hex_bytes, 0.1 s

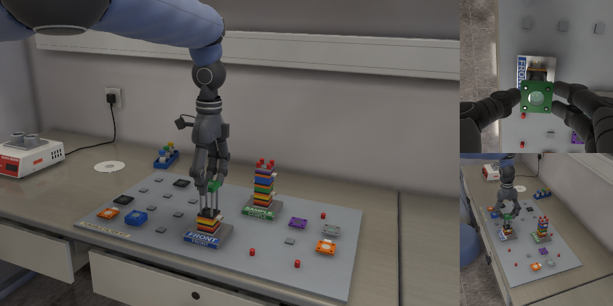R -42 387 848, 0 100 1, 38 -1 92, 40, tips 0 -32 176, 15 31 178, -15 30 178. Base. Camera 552, 1 34 94, 100 -2 0

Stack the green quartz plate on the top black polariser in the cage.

7FD7FF8A5800800800D68800800800800800800800800800800800800
